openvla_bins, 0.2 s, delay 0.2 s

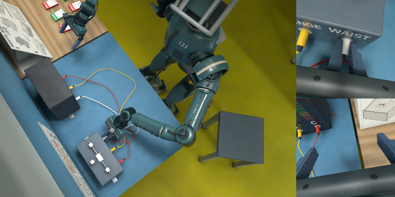R -429 -317 1374, -62 60 49, -60 -78 20, 110. L -222 203 1362, -61 61 51, -60 -77 20, 12. Base. Camera 2227, 10 -31 -94

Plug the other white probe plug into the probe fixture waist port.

128 128 128 128 128 128 255 128 128 128 128 128 128 75 128 128 128
